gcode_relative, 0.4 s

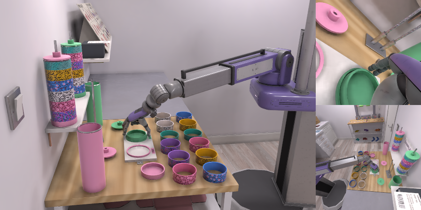R 740 429 34, -1 -16 -99, 100 -2 -1, 93, tips 15 -10 122, 24 104 119, 6 105 123, -9 30 75, -18 31 67. Base. Camera 507 1621 611, 10 -93 -34, -99 -11 0

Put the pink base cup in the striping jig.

G91 G1 X-0.2 Y0.2 Z10.6
M100 (ring) -0.1 0.8 2.2
